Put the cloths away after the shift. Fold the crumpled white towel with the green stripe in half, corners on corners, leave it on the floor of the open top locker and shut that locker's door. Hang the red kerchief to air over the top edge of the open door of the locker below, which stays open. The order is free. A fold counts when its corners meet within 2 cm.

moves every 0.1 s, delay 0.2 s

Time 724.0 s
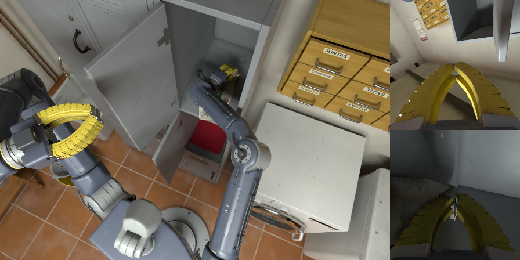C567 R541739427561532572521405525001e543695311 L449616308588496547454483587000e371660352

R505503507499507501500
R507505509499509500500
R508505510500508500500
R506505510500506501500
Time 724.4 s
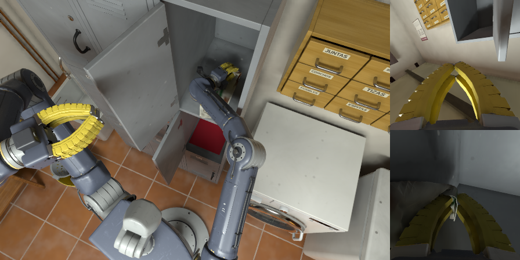C567 R543740430567534566524406524001e538699315 L449616308588496547454483587000e371660352

R506503509501504501500
R505504509501503501500
R504503508501502500500
R503503506
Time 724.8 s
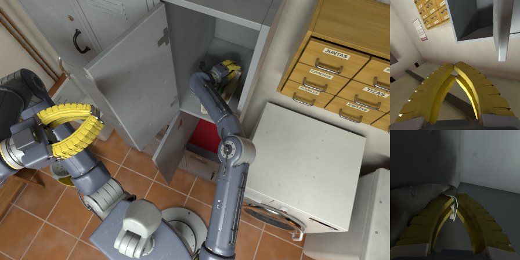C567 R546742434571534561527406521001e533705318 L449616308588496547454483587000e371660352

R501501503500501500500
R501500501
hold
hold
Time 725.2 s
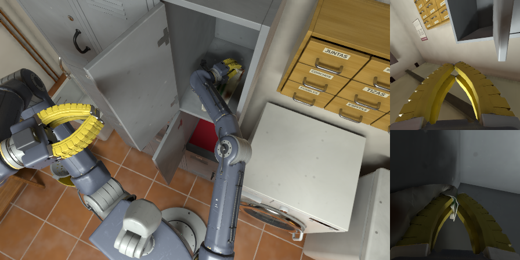C567 R546742435572534560527406521001e531707319 L449616308588496547454483587000e371660352

R500499500500500500513
R500498500500500500527
R500496500
R500495500500500500528
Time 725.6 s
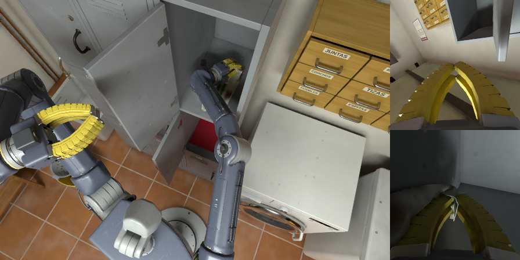C567 R546742435572534560527406521001e531707319 L449616308588496547454483587000e371660352

R500493500501500501500
R500492500501500501519
R500490500501501502500
R499488501502501503500
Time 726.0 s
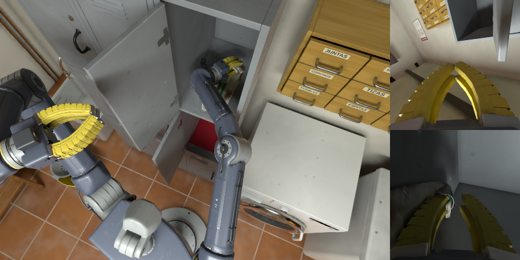C567 R546739435572534560528406520032e531706319 L449616308588496547454483587000e371660352

R497486501504502505500
R498486500505502507500
R496485499507503509500
R496483498509504510500
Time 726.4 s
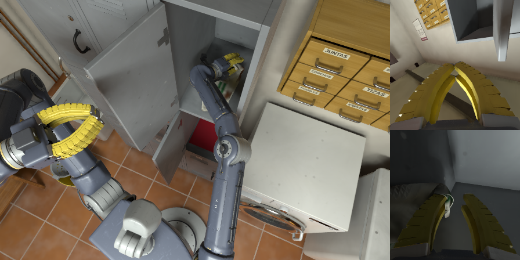C567 R546734435571537560535408515032e530704318 L449616308588496547454483587000e371660352

R496486499508503509500
R497490499506502507500
R499496500503501504500
hold
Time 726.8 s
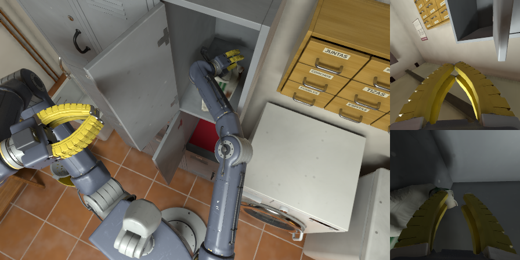C567 R544728435569539561547412503032e531701317 L449616308588496547454483587000e371660352

R500500500
hold
hold
hold
hold
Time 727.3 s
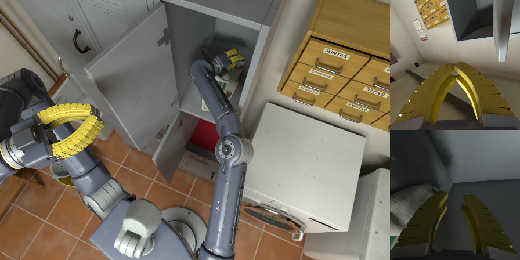C567 R544728435569539561548412502032e531701317 L449616308588496547454483587000e371660352

R499500498502500502500
R496499495503501505500
R494496492505502509500
R491495489508502512500
R490495487509502514500
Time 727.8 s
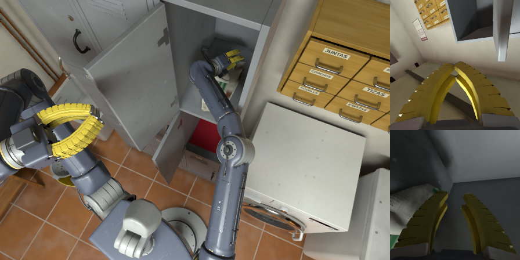C567 R543728433567540562552415499032e534699316 L449616308588496547454483587000e371660352

R490494486510503515500
R489494487510503515500
R488495487509503515503
R489496486509503515500
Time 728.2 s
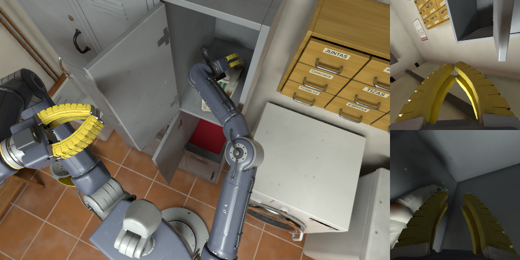C567 R539725428561544566568428485032e541694311 L449616308588496546454483587000e371660352

R489497485508503516507
R490499484506502516500
R491501483505502517511
R491502483504502517500
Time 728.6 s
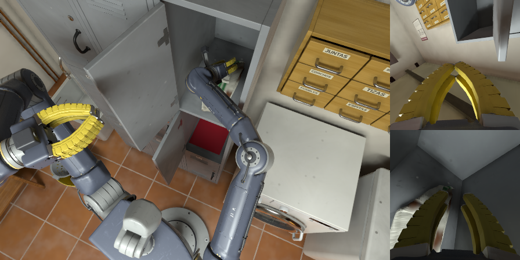C567 R534723422554548569581448474036e549692308 L449616308588496546454483587000e371660352

R491503483504503517503
R490504483503503518500
R490504483503502518500
R491503483503502517500
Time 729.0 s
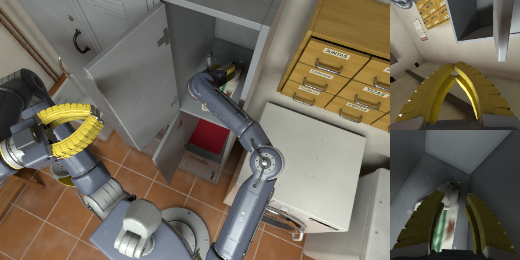C567 R529724414543555571590471468049e558693304 L449616308588496546454483587000e371660352

R492503484503502515500
R493503488502501512500
R496502493501501508500
R498501497501500504500
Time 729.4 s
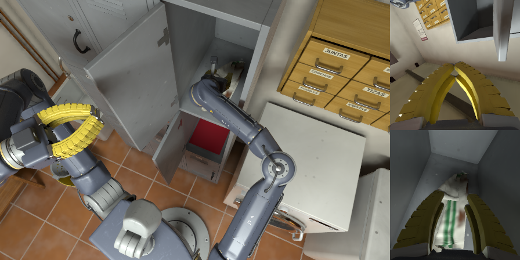C567 R526726408532561573593495464049e566697301 L449616308588496546454483587000e371660352

R499500499
R500500500500500500500
hold
R499501499
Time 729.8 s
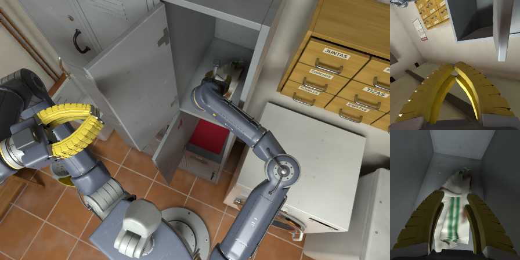C567 R525726406528561574593500464049e567698301 L449616308588496547454483587000e371660352

R498502496499498500500
R497505491498496500500
R494509484496493501500
R492513478495491501500
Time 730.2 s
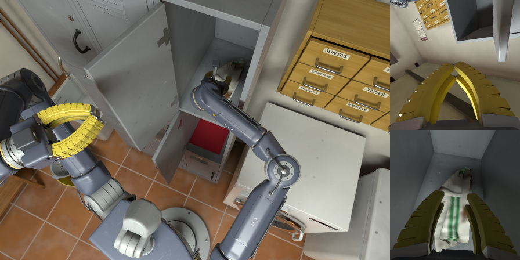C567 R524726405527562574594500465049e568698300 L449616308588496547454483587000e371660352

R491515474495489502500
R490516473494488502500
R490516475494489501500
R491515479495491501500
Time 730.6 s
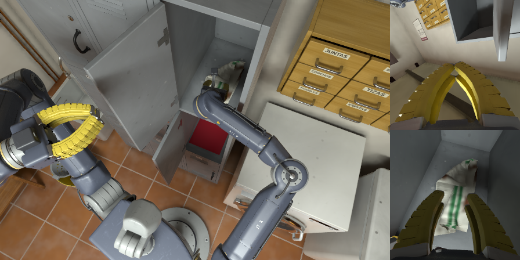C567 R521732396516567572598500479049e576702295 L449616308588496546454483587000e371660352

R494514486497494501500
R498514492498496501500e506505497
R499514496e503504499
R499512497e502505500
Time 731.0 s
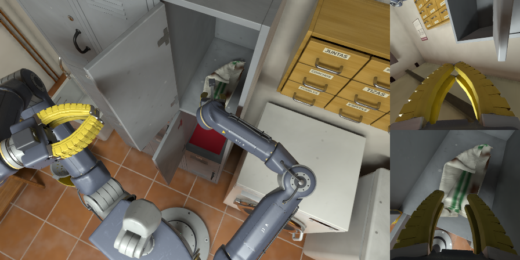C567 R518737388508571570599500489049e580704293 L449616308588496546454483587000e371660352

R500512498e502507501
R500511498e502506501
R500509499e501505501
R500505499e500503501
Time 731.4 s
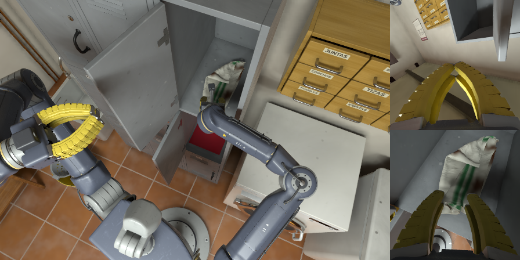C567 R517743387506572569600500491049e582707293 L449616308588496547454483587000e371660352

R500503500
R500501500
hold
hold
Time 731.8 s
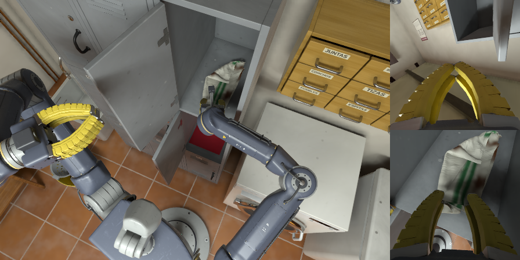C567 R517746387506572569600500491049e582708293 L449616308588496547454483587000e371660352

R500500500
R500502500
R500503500
R500504500
R500503500
R500504500
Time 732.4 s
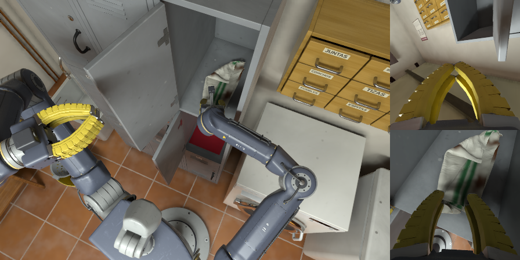C567 R517746387506572569600500491049e582709293 L449616308588496547454483587000e371660352

R500504500499501500508
R500504501499503500500
R499504502500504500519
R499503503500505500500
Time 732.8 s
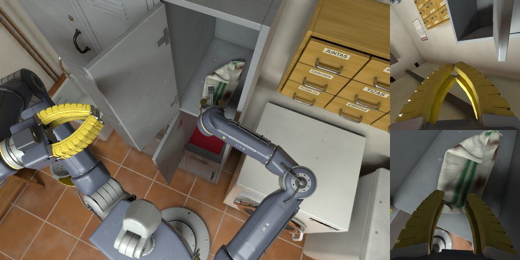C567 R517746387507572569600500490049e581708294 L449616308588496547454483587000e371660352

R499503503500505500527
R499503503500505500500
R499503502500505500513
R499503502499505500500
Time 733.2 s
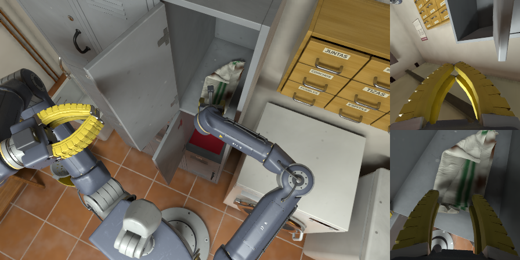C567 R517747388512572569599500484079e579707296 L449616308588496547454483587000e371660352

R499502502499504500512
R499502502500504500500
R499501502500505500512
R499501502500505500500
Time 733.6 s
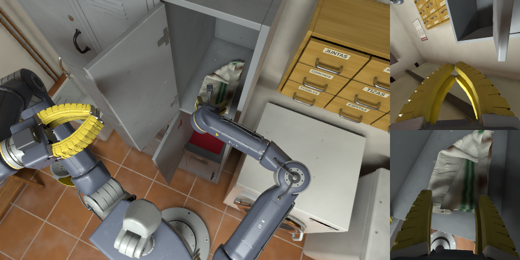C567 R516747388516572567597500478100e576705297 L449616308588496547454483587000e371660352

R499500502500504500500
R499498502500504500500
R499496502500504500500
hold
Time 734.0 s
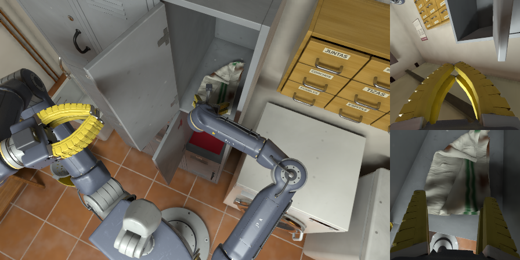C567 R516747389520572566596500471110e573704299 L449616308588496547454483587000e371660352

hold
hold
hold
R500501500
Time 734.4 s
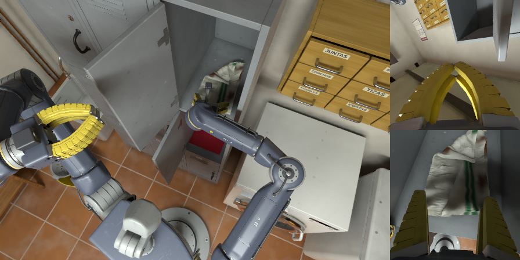C567 R516746389522572566595500468110e572703299 L449616308588496547454483587000e371660352

R500502500
R500503500
R500503500
R500503500
R500503500
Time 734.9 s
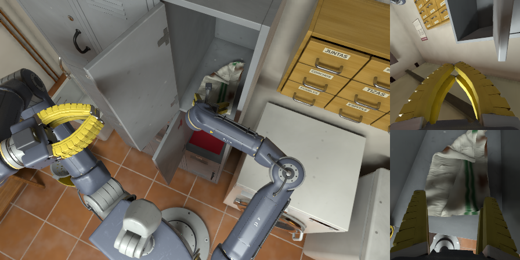C567 R516747390522572566595500469110e572704299 L449616308588496547454483587000e371660352

R499503498
R498504495
R497504492
R496504489
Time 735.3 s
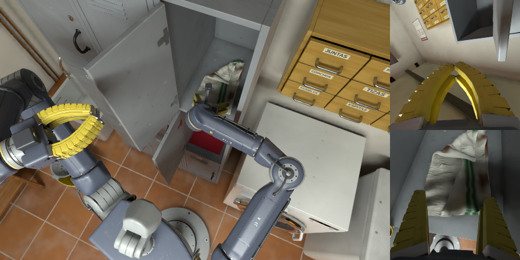C567 R516748389522572566595500468110e572704299 L449616308588496547454483587000e371660352

R495503488
R494503487
R495503488
R495503488
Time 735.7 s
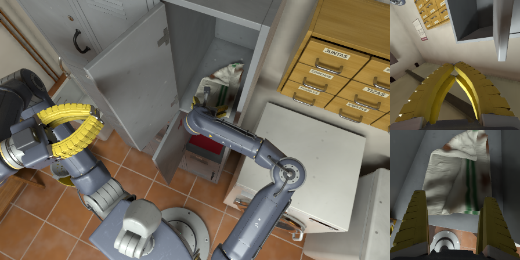C567 R514748385522572566595500469110e573702298 L449616308588496546454483587000e371660352

R496503489
R496502491
R498502495
R499503498
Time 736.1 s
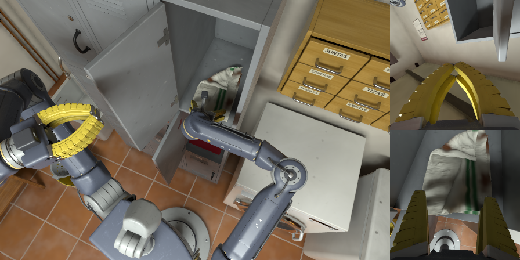C567 R512748380522572566595500469110e573701298 L449616308588496546454483587000e371660352

hold
hold
R500498499
R500493499
R500486500
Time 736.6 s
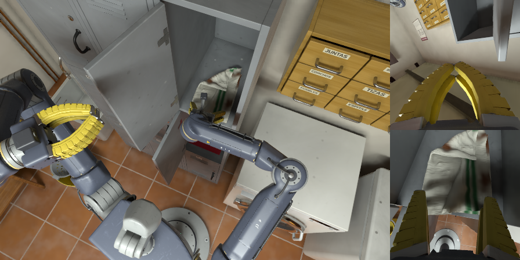C567 R511748379522572566595500469110e573700298 L449616308588496547454483587000e371660352

R500482500
R500483500
R500488501
R500494501
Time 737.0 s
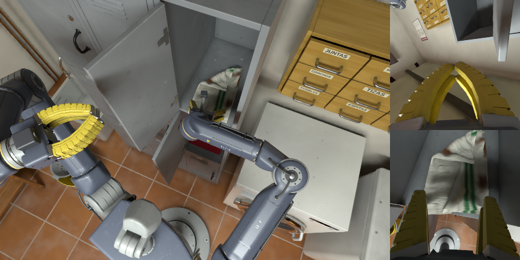C567 R511742379522572566595500469110e573697296 L449616308588496547454483587000e371660352

hold
hold
hold
R502500504501500500484
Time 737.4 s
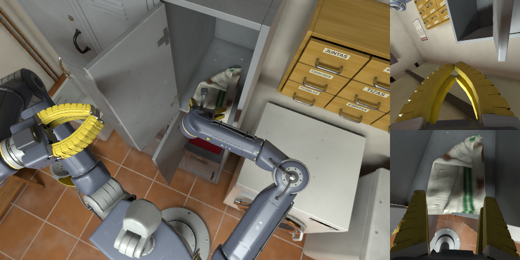C567 R511739379522572566595500468110e572696296 L449616308588496547454483587000e371660352

R504500510501500500468
R508500519502500500500
R511501526502500499460
R513501531502501499460
R514500532503501499460
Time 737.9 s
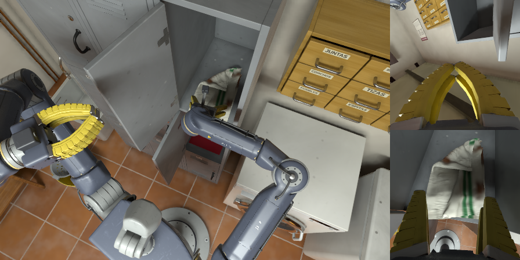C567 R514739385522571567595500468104e572698297 L449616308588496547454483587000e371660352

R513500531503500499470
R512502528503500499500
R509506522
R507509515502501500500
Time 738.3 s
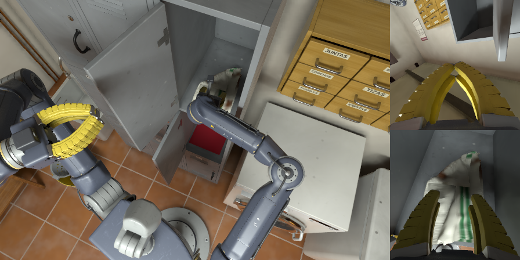C567 R520740398524569569595500468058e570702301 L449616308588496547454483587000e371660352

R504511509
R502512506501500500500
R501510503
R501507502
